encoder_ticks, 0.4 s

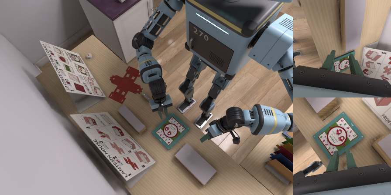R joints 57 14 -67 91 -131 74 0, 451 45 888, 19 39 -90, 91 -43 1, 21. L joints 25 64 -39 129 40 -65 -53, 395 289 922, 50 -16 -85, 81 -26 53, 40. Torso joints 514. Camera 705 331 1974, -22 -36 -91, -73 68 -10
2697,2205,1285,3082,559,2885,2054,21,2338,2781,1607,3515,2506,1309,1446,40,514

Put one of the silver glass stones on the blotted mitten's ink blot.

2661,2377,1323,3232,601,2895,2052,21,2338,2781,1607,3515,2506,1308,1447,40,514
